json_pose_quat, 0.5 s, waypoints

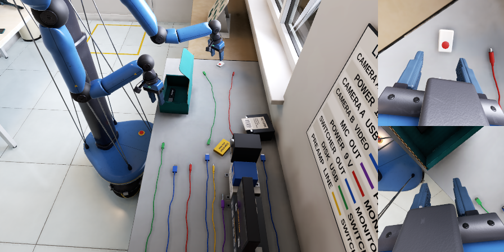R 358 -44 858, 15 2 -99, 97 -20 15, 43. L 527 504 821, 11 23 -97, 90 -43 0, 61. Base. Camera 805 -861 1720, -21 62 -75, 94 33 1
{"right": {"position": [0.358, -0.044, 0.858], "rotation": [0.042, 0.772, 0.631, 0.065], "gripper": 0.043}, "left": {"position": [0.527, 0.504, 0.821], "rotation": [0.069, -0.839, -0.529, -0.108], "gripper": 0.061}, "base": [0.000, 0.000, 0.000]}

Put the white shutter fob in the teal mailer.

{"right": {"position": [0.362, -0.105, 0.848], "rotation": [0.061, 0.813, 0.572, 0.085]}, "left": {"position": [0.545, 0.520, 0.814], "rotation": [0.075, -0.812, -0.570, -0.105], "gripper": 0.064}}
